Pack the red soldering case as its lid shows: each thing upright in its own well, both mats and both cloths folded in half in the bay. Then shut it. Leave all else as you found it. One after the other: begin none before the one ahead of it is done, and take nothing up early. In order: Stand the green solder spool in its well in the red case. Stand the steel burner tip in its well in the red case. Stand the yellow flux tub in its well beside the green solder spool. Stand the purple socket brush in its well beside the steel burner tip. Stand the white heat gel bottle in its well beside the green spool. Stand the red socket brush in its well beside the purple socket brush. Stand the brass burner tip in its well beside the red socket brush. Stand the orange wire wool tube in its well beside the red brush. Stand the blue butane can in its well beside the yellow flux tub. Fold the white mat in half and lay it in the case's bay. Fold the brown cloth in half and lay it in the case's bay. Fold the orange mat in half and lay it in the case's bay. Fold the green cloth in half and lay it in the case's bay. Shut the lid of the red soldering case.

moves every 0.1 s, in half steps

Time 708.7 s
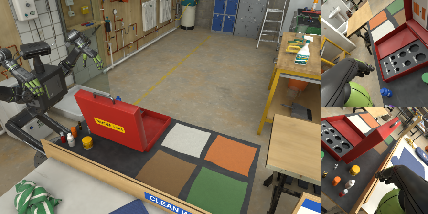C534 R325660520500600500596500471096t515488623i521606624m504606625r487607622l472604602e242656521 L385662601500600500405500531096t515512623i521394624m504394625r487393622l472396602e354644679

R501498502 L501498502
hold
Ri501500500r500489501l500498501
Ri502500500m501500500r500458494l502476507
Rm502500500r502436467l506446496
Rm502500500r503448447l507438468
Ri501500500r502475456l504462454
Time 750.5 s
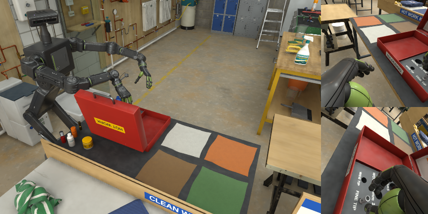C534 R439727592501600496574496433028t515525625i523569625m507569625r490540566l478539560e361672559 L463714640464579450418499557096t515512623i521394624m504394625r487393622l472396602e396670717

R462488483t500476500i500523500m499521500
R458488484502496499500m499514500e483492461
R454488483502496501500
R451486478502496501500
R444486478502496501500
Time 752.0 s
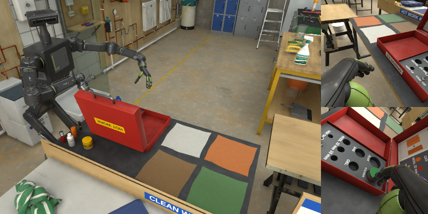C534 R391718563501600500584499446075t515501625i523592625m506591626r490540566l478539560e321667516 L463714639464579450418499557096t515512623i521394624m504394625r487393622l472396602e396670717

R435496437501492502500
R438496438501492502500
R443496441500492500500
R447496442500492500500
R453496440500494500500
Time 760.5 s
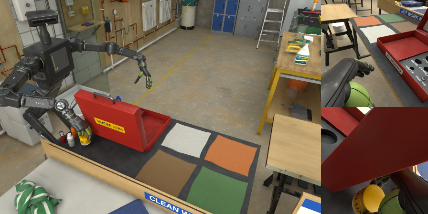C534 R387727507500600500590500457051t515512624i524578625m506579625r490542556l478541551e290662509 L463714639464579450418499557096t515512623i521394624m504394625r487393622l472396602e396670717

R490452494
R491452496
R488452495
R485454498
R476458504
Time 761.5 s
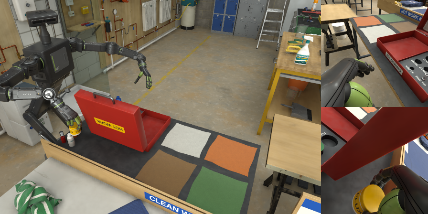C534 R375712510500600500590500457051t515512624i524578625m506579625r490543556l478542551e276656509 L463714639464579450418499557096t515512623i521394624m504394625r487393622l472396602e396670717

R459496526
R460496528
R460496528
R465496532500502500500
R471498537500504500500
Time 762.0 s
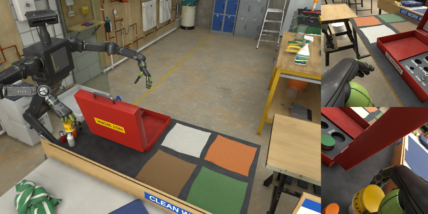C534 R364712518501600500590499456051t515512624i524578625m506579625r490543556l478542551e267654512 L462714639464579450418499557096t515512623i521394624m504394625r487393622l472396602e396670717

R485498543501506502500
R498498546501508502500
R513498548500508500500
R519498547500510500500
R524498549500510500500
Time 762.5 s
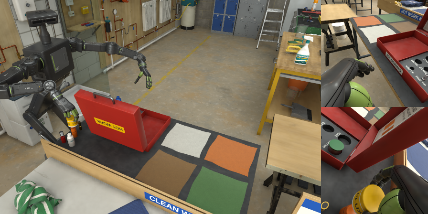C534 R366712530500600500586500449051t515512624i524578625m506579625r490543556l478542551e273656510 L463714639464579450418499557096t515512623i521394624m504394625r487393622l472396602e396670717

R526498551500510500500e567510488
R527498555500512500500
R528496557500512500500
R531498560500512500500
R535498561500514500500
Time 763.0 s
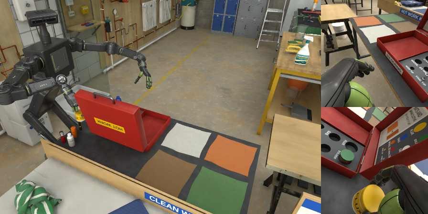C534 R374712545500600500580500440051t515512624i524578625m506579625r490543556l478542551e293659509 L463714639464579450418499557096t515512623i521394624m504394625r487393622l472396602e396670717

R542500555500516500500
R549500549501516502500e601510520
R557500534501516502500
R563500518500518500500
R565502503499516498500
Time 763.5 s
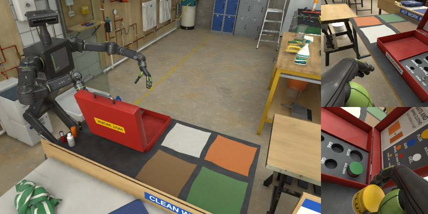C534 R388713554499600500570500429051t515512624i524578625m506579625r490543556l478542551e318663514 L463714639464579450418499557096t515512623i521394624m504394625r487393622l472396602e396670717

R566502492499516498500
R567500488500516500500
R567500488500514500500
R567502488499514498500e547498529
R567502486499514498500
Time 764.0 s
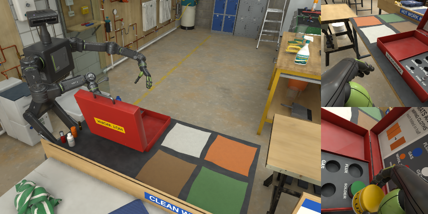C534 R409714551499600500558501418051t515512624i524578625m506579625r490543556l478542551e333664522 L463714639464579450418499557096t515512623i521394624m504394625r487393622l472396602e396669717

R566500482499514498500m500492499
R563502479499512498500
R559502472499510498500
R551502465499508498500
R543502461499506498500
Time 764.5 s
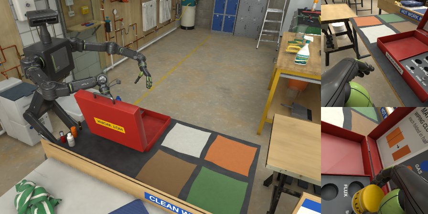C534 R426716543499600500549501413051t515512624i524578625m506579626r490543556l478542551e343665530 L463714639464579450418499557096t515512623i521394624m504394625r487393622l472396602e396669717

R538504463501506498500
R529512471e519498518
R521522478499502498500
R511526487
R503528495
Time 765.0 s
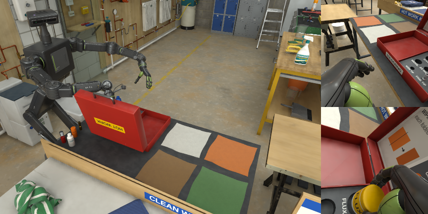C534 R433722537500600501547501412051t515512624i524578625m506579626r490543556l478542551e347666534 L463714639464579450418499557096t515512623i521394624m504394625r487393622l472396602e396670717

R499524498
R498522501
R496516501
R496508501
R498504499
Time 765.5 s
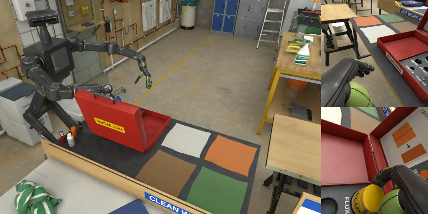C534 R433727537500600501547501412051t515512624i524578625m506579626r490543556l478542551e347669535 L463714639464579450418499557096t515512623i521394624m504394625r487393622l472396602e396670717

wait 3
R496496501
hold
hold
R498496501
hold
hold
R498498501
R498500501
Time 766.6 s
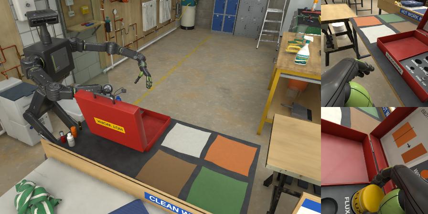C534 R433727537501600501547500412051t515512624i524578625m506579626r490543556l478542551e347669535 L463714639464579450418499557096t515512623i521394624m504394625r487393622l472396602e396670717

R498500501498502501500
R498500501
hold
hold
R498498501
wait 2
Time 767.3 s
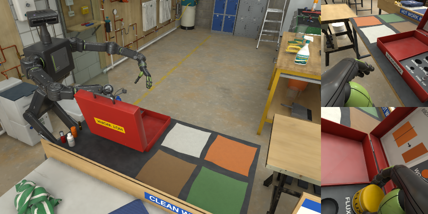C534 R433728537500600500546500411051t515512624i524578625m506579626r490543556l478542551e347670536 L463714639464579450418499557096t515512623i521394624m504394625r487393622l472396602e396670717

hold
hold
R496496499
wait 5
R498498499
hold
R496500499
R496502501
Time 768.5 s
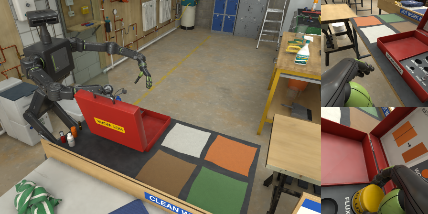C534 R433728537500600500546500411051t515512624i524578625m506579626r490543556l478542551e347670535 L463714639464579450418499557096t515512623i521394624m504394625r487393622l472396602e396670717

R498502501
R498502501
R498504501
R496504499
Rt500518498m501491498
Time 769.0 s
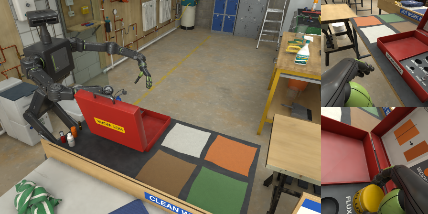C534 R433730537500600500546500411051t515512624i524578625m506579626r490543556l478542551e347671536 L463714639464579450418499557096t515512623i521394624m504394625r487393622l472396602e396670717

R498498499
hold
hold
R498500501
R498506501
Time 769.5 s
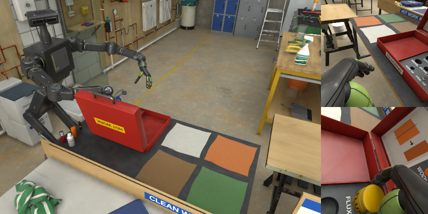C534 R433730537500600500546500411051t514512624i524578625m507579626r490543556l478542551e347671536 L463714639464579450418499557096t515512623i521394624m504394625r487393622l472396602e396670717

R498508501
R498508501
R496508501t502519497
R496508501
R498506501
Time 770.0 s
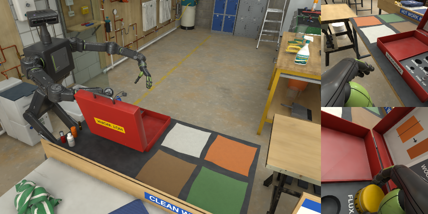C534 R433734537500600500546500411051t515512624i524578625m507579626r490543556l478542551e347673536 L463714639464579450418499557096t515512623i521394624m504394625r487393622l472396602e396670717

R498502501
R498500501
hold
hold
Rt501514499i498493499m499493499
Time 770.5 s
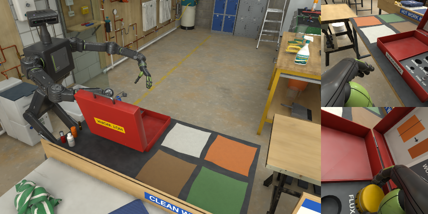C534 R433734537500600500546500411051t515512624i524578625m507579626r490543556l478542551e347673537 L463714640464579450418499557096t515512623i521394624m504394625r487393622l472396602e396670717

Rt500505500i499498500m500498500
Rt500499500i500501500m500501500
Rt500497500i501503500m501503500
Rt500495500i500505500m501505500
Rt500493500i500510500m500509500r500498504l501498503
Rt500496500i500507500m499506500r500499504l500499503
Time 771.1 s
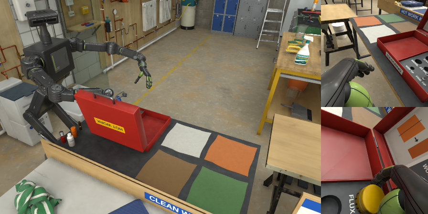C534 R433735537500600500546500411063t515507625i524584626m508585626r490543556l478542551e347673537 L463714639464579450418499557096t515512623i521394624m504394625r487393622l472396602e396670717

Rt500499500r500498507l501498505
Rr500500504l500499503
Rt500501500r500500504l500500502
Rm500499500r500500502l500500502
Rr500500502
hold
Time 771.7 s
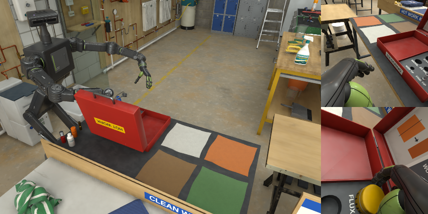C534 R433735537500600500546500411067t515506625i524588625m507587626r490541565l478540558e347673537 L463714639464579450418499557096t515512623i521394624m504394625r487393622l472396602e396670717

Rr500500501l501500502
Rm500500499r500499501
R498490501
R496482501r500499501l500499501
R496476501
R498472501
R498468499
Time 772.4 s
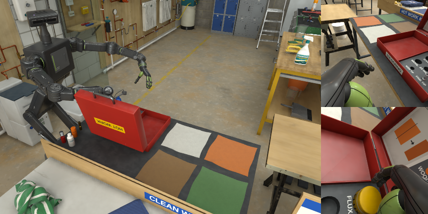C534 R433730537500600500546500411067t515506625i524588625m506587625r490540566l478539560e347671536 L463714639464579450418499557096t515512623i521394624m504394625r487393622l472396602e396670717

R498468499
R498478501
hold
hold
hold
hold
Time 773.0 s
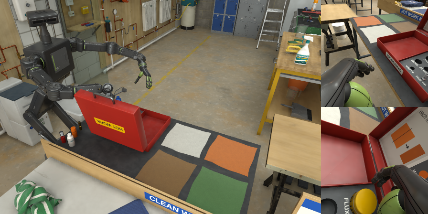C534 R433726537500600500546500411067t515506625i524588625m506587625r490540566l478539560e347670535 L463714640464579450418499557096t515512623i521394624m504394625r487393622l472396602e396670717

R496490509500498500500t500505500i500494500m500494500e505490503
R493482521t500511500i500488500m500488500
R493476527500498500500t500511500i500488500m500488500
R492474531t500511500i500488500m500488500
R488474539500498500500t500509500i500495500m500495500
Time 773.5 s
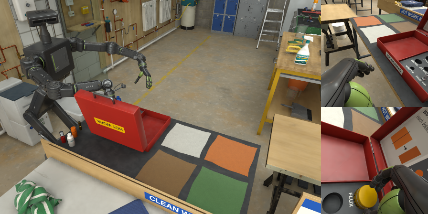C534 R432721544500600500547500412040t515518625i524573626m506573625r490540566l478539560e348667535 L463714640464579450418499557096t515512623i521394624m504394625r487393622l472396602e396669717

R483480544t500503500i499496500m500496500
R480488549500496500500t500503500
R475492554i500497500m500498500
R471496560500496500500t501507498i500495499m500496499r500501498l501501498
R470496564t500501500i500499500m500500501r500501500l501500500e509500510
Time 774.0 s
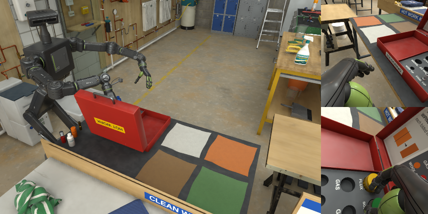C534 R425719559501600499550499414028t515525624i524568625m506569625r490540565l479539559e348667536 L463714640464579450418499557096t515512623i521394624m504394625r487393622l472396602e396669717

R467496569501496502500i500501500m500501500e512498513
R466494573501496502500r500500501l500500501
R465496576501496502500m500501500
R463496576500496500500
R463496578502494499500
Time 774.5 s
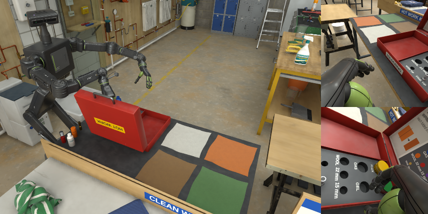C534 R417718577500600499553499415032t515523625i524570625m506571625r490541566l479539560e352669541 L463714640464579450418499557096t515512623i521394624m504394625r487393622l472396602e396670717

R463494578e521504532
R465494576501496502500e526486534
R465494576501494502500e528468536
R466496573e529460540
R467496569500496500500e528460542
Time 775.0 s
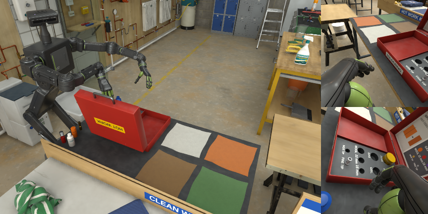C534 R407717600500600500557500418033t515523625i524570625m506571625r490541566l479539560e359664550 L463714640464579450418499557096t515512623i521394624m504394625r487393622l472396602e396669717

R470496564500496500500e527456547
R473496559500496500500e523458548 Le503494495
R479502553e519470547 Le503490495
R487508551502496501500e516488545
R494514545
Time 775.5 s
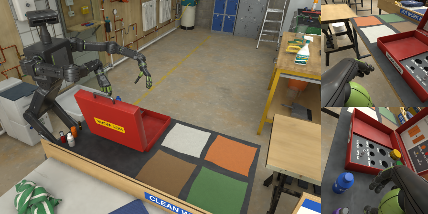C534 R402719616500600500560500420033t515523625i524570625m506571625r490541566l479539560e365655563 L463714640464579450418499557096t515512623i521394624m504394625r487393622l472396602e396668717

R496514540500498500500
R499514535
R502514529e505524528
R501512525e502532524
R499510519e501530520
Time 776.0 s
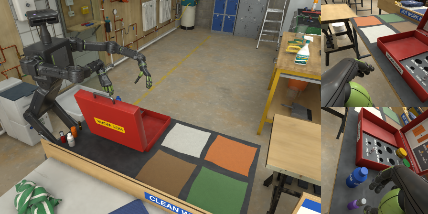C534 R403723624500600500560500420033t515523625i524570625m506571625r490541566l479539560e367661572 L463714640464579450418499557096t515512623i521394624m504394625r487393622l472396602e396668717

R500506515500498500500e500524515
R501506510e500518508
Re500510506
R496500501
hold
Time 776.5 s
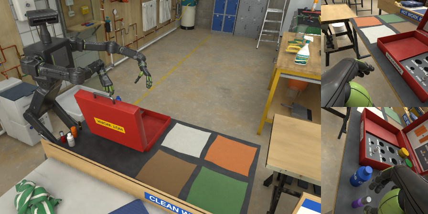C534 R403724627500600500561500421033t515523625i524570625m506571625r490541566l479539560e367665574 L463714640464579450418499557096t515512623i521394624m504394625r487393622l472396602e396668717

hold
hold
hold
R498502499
R498510499e498518499
R497516497e496528499
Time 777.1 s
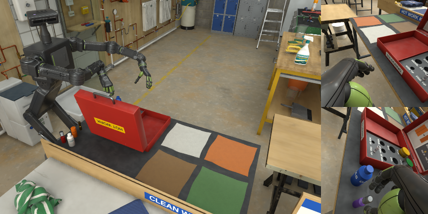C534 R403726627500600500561500421033t515523625i524570625m506571625r490541566l479539560e367666574 L463714640464579450418499557096t515512623i521394624m504394625r487393622l472396602e396668717

R495518497e496526499
R496516499e496518501
R498518499
R498514499
R498512499
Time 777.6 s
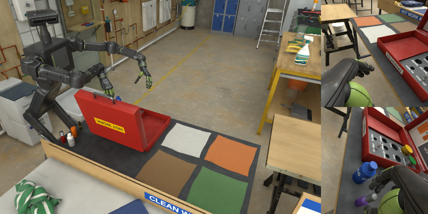C534 R403731626500600500561500421033t515523625i524570625m506571625r490541566l479539560e366671574 L463714640464579450418499557096t515512623i521394624m504394625r487393622l472396602e396668717

R498510499
R498508499e496516501
Re496516499
hold
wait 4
R497498497
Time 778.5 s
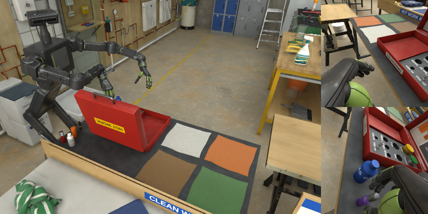C534 R403733626500600500561500421033t515523625i524570625m506571625r490541566l479539560e365674574 L463714640464579450418499557096t515512623i521394624m504394625r487393622l472396602e396668717

hold
hold
hold
Rt500506500i500495500m500495500
hold
Rt500506500i500495500m500495500
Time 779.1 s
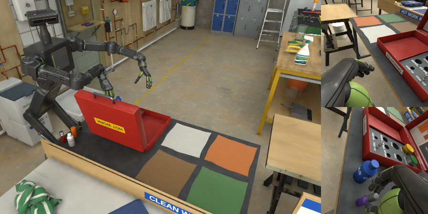C534 R403733626500600500561500421025t515527625i524566625m506567625r490541566l479539560e365674574 L463714640464579450418499557096t515512623i521394624m504394625r487393622l472396602e396668717

Rt500505500i500495500m500495500
Rt500505500i500495500m500495500
Rt500505500i500495500m500495500
Rt500505500i500495500m500495500
Rt500505500i500495500m500495500
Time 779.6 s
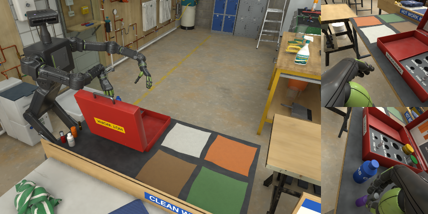C534 R403733626500600500561500421011t515534625i524560626m506560626r490541566l479539560e365674574 L463714640464579450418499557096t515512623i521394624m504394625r487393622l472396602e396668717

Rt500501500i500494500m500499500
Rt500504499i500498499m500498499
Rt500509497i499498498m500497498r500500499l500500499
Rt501512496i499498498m499495498r500500497l500500497
Rt501509497m499496498l501500497
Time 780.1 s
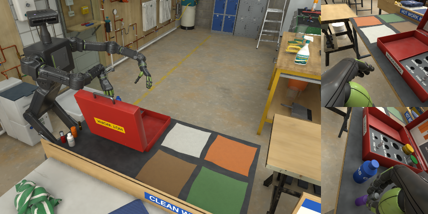C534 R403733626500600500561500421008t515535625i524558625m506559626r490541565l479539559e365674574 L463714640464579450418499557096t515512623i521394624m504394625r487393622l472396602e396668717

Ri499496499r500500497
Rt500507498m500495498r500500497l501501498
Rl500500498
Rr500500497l500500498
Rr500500497l500500498
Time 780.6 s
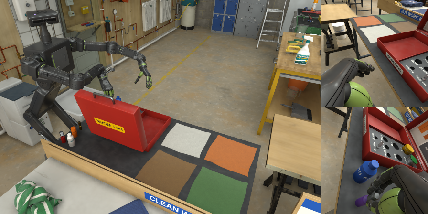C534 R403733626500600500561500421008t516536624i524558625m506559625r490540560l479540555e365674574 L463714640464579450418499557096t515512623i521394624m504394625r487393622l472396602e396668717

Rt500508498i499496499l500501498
Rr500501498l500501498
Rt500509497r500501498l500501498
hold
Rm500495498r500501498l500501499
Ri499495498l500501499
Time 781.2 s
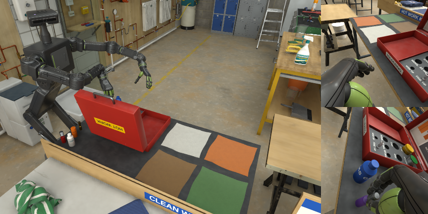C534 R403733626500600500561500421008t516536624i524558625m506559625r490541557l478541552e365674574 L463714640464579450418499557096t515512623i521394624m504394625r487393622l472396602e396668717

Rr499501499
R498492499r499501499
R498484499t500510497m500494498
R497474497
R497466497
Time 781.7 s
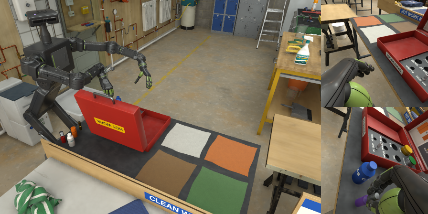C534 R403731626500600500561500421008t515536624i524557625m506559626r490543556l478542551e365673573 L463714640464579450418499557096t515512623i521394624m504394625r487393622l472396602e396668717

R497460497
R496456495
R498454486500498500500e504466484
R503456472500496500500e503448472
R507464457500494500500e498442461
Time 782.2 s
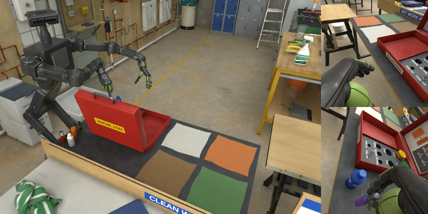C534 R403719623500600500562500422007t515536624i524557625m506559626r490543556l478542551e366665569 L463714640464579450418499557096t515512623i521394624m504394625r487393622l472396602e396669717

R511474443500492500500e490446447
R513480434500492500500e485456444
R515482432500492500500
R517484433500490500500
R523486434500490500500
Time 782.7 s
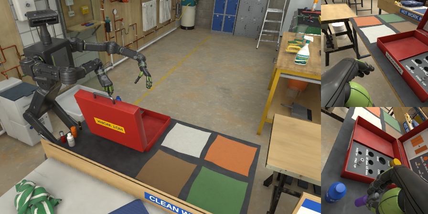C534 R408713606500600499568500427007t515536624i524557625m506559626r490543556l478542551e361654554 L463714640464579450418499557096t515512623i521394624m504394625r487393622l472396602e396669717

R533488437499490498500
R540492441499490498500
R546494448498490499500
R548496450497490497500
R544496455499490496500
